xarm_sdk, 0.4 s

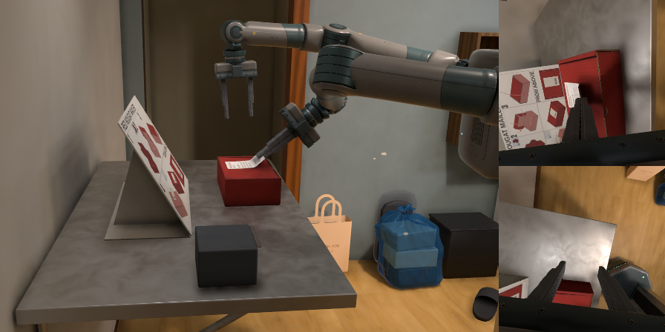R 759 -321 189, -9 -2 -100, -97 -23 9, 68. L 671 -115 104, 75 17 -64, -62 -14 -77, 0. Base. Camera 610 1288 468, 7 -96 -27, -100 -7 2
right.set_servo_cartesian([759.1, -321.1, 188.6, 174.9, 0.1, -76.6])
right.set_gripper_position(450)
left.set_servo_cartesian([670.9, -114.6, 103.7, -129.7, 0.0, -76.9])
left.set_gripper_position(2)
base.move(0.0, 0.0, 0.0)

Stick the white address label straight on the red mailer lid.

right.set_servo_cartesian([758.9, -321.0, 188.9, 174.9, 0.0, -76.6])
left.set_servo_cartesian([670.9, -114.7, 103.6, -129.8, 0.0, -76.9])
left.set_gripper_position(95)
base.move(0.1, 0.0, 0.0)
